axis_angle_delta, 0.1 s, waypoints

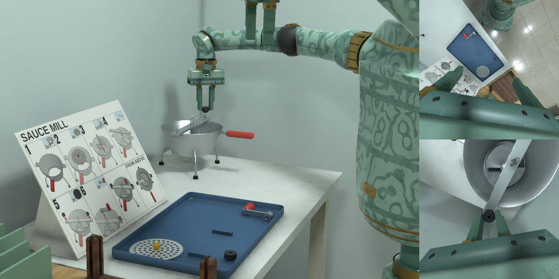R 357 -738 178, 0 0 -100, 100 4 0, 26. L 410 -35 472, 0 0 -100, 0 100 0, 110. Base. Camera 841 1307 612, -23 -94 -25, -97 23 1

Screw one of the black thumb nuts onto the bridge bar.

right position: 0.0 0.0 -0.5; rotation: -0.28 0.96 -0.08 0.6; gripper: 0.0
left position: 0.0 0.0 0.0
base: 0.0 0.0 0.0
